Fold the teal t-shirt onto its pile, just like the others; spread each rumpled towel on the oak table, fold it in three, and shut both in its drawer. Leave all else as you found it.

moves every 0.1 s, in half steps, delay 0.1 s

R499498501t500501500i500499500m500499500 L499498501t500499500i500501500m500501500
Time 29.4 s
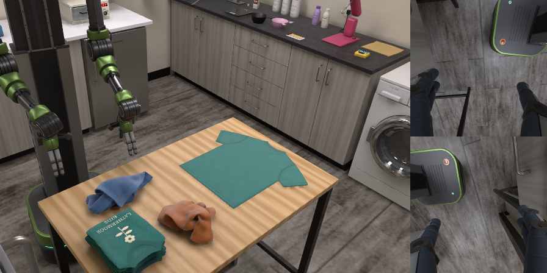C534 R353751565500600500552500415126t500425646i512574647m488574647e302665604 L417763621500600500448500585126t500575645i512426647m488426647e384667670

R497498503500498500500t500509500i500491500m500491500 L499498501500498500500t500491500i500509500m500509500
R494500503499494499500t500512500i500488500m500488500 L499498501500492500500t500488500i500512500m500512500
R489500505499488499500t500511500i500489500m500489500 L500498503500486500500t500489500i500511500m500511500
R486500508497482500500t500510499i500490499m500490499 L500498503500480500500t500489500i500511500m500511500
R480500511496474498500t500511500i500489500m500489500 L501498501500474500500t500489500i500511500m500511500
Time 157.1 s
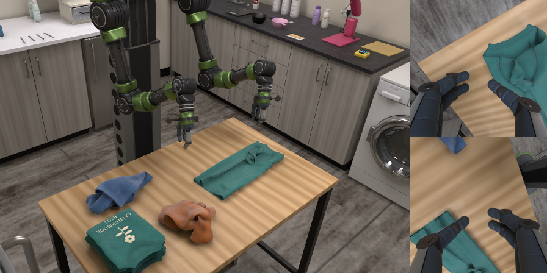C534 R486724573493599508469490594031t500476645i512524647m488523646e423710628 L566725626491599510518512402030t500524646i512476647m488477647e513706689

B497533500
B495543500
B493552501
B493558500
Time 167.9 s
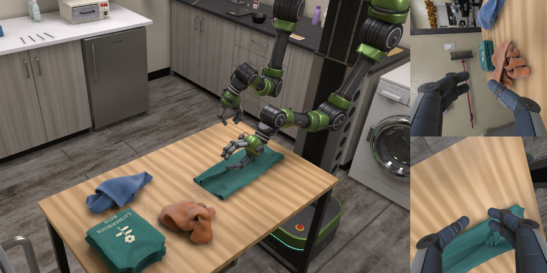C534 R535725620508599508593490536031t500476645i512524647m488523646e587710686 L526711529416525451532595494030t500524646i512476647m488477647e638701602

L470518561450584457500
L481520555453582458500
L491522549453580458500
L501522541456578459500
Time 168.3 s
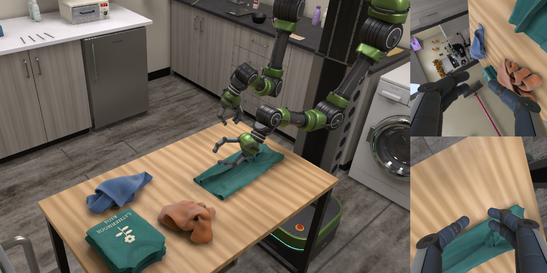C534 R535725620508599508593490536031t500476645i512524647m488523646e587710686 L520714540409537484540578452030t500524646i512476647m488477647e635700601

L508522534457576460500
L516522528458574462500
L522522522459572464500
L527522515459570464500
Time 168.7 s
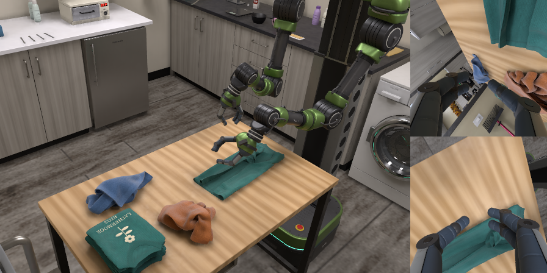C534 R535725620508599508593490536031t500476645i512524647m488523646e587710686 L520718546418556510528555421030t500524646i512476647m488477647e632698599

L530520508461566465500
L533518502462564466500
L535514496463562468500
L534512492464560470500
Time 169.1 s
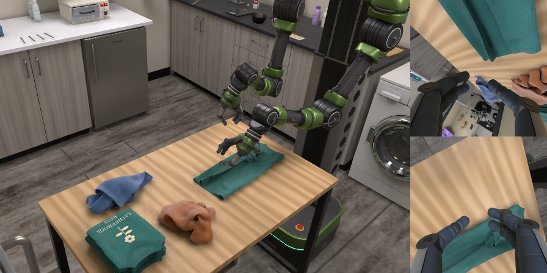C534 R535725620508599508593490536031t500476645i512524647m488523646e587710686 L525722548437574523503532405030t500524646i512476647m488477647e630696597

L534510487467558471500
L532508484468554472500
L533506481469550474500
L530504480470546476500
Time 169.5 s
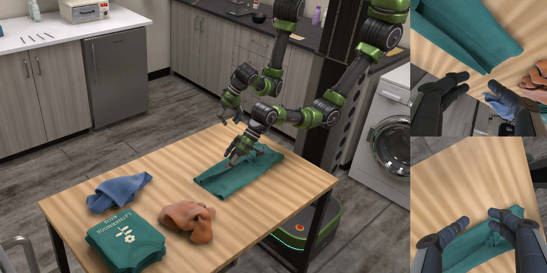C534 R535725620508599508593490536031t500476645i512524647m488523646e587710686 L530724546458587525476516404030t500524646i512476647m488477647e628694595

L529502479473544476500
L527498478474540478500
L524498477477536481500
L520498479481532483500
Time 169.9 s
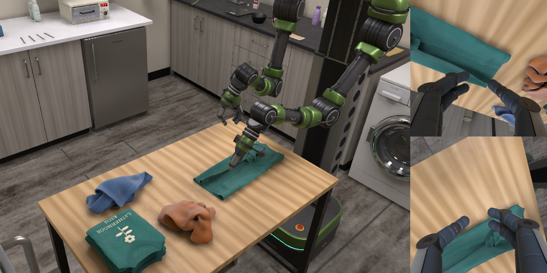C534 R535725620508599508593490536031t500476645i512524647m488523646e587710686 L535725543476595519455506411030t500524646i512476647m488477647e627693594

L519498480482528485500
L515496482483526487500
L512496484487522489500
L509496488489518493500
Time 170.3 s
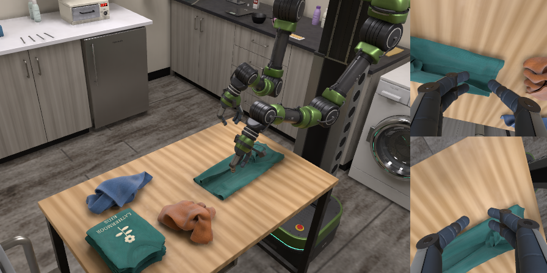C534 R535725620508599508593490536031t500476645i512524647m488523646e587710686 L538725539487598512441502419030t500524646i512476647m488477647e626692593

L508496491492512493500
L508496493495508496500
L505496497496506498500
hold
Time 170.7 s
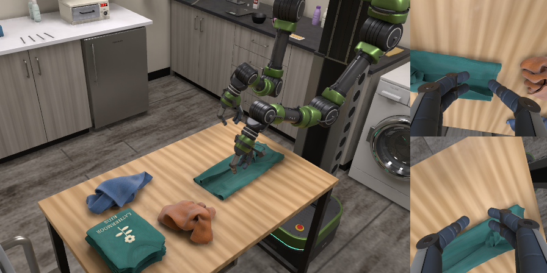C534 R535725620508599508593490536031t500476645i512524647m488523646e587710686 L539725537492599508434501425030t500524646i512476647m488477647e625691592

hold
L501498502500500500500
hold
hold
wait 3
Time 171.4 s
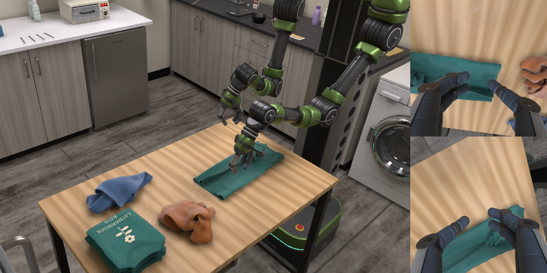C534 R535725620508599508593490536031t500476645i512524647m488523646e587710686 L540725537493599508433501425030t500524646i512476647m488477647e625691592

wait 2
R497498490t500499500i500501500m500501500 L501498502t500502500i500499500m500498500
R490498478498498501500 L498500501
R483500462497494499500 L496500500
R476500447496492500500t500499500 L495502499
R468500433496490500500 L492504498
